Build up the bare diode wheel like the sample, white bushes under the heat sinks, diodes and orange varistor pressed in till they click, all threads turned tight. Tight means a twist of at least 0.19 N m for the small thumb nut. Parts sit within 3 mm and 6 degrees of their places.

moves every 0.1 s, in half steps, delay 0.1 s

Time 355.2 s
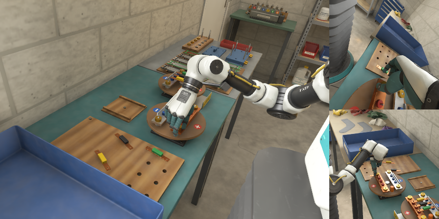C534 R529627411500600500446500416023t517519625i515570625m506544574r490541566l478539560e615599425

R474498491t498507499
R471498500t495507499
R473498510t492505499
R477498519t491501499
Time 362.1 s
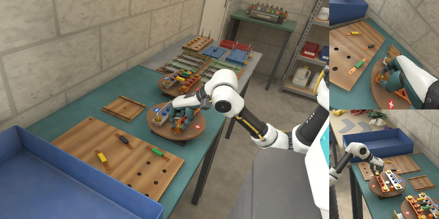C534 R528627418497600500411498545008t511530624i518561625m507545563r490543556l478542551e617620390

R500498498500498500500
Rt515530488
hold
hold
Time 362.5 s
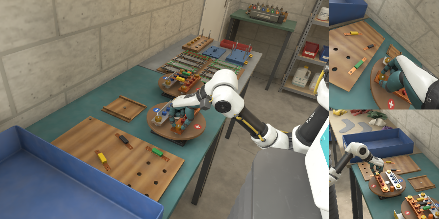C534 R528627418497600500411497545008t512530624i518561626m507545563r490543556l478542551e617620389

Rt515530487
hold
R500498498502506498500
R500498498502510498500t516530487
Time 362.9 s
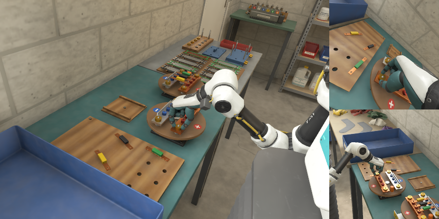C534 R528627418497600500411497545008t512530624i518562626m507545563r490543556l478542551e617621389

R499498496502518498500
R500498498502524498500
R500498498500498500500
Rt517531487
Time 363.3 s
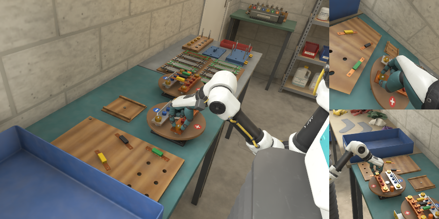C534 R528627418499600501416498554008t512530624i518561626m507545563r490543556l478542551e612623381

hold
hold
hold
R499496496t514526490i502474489
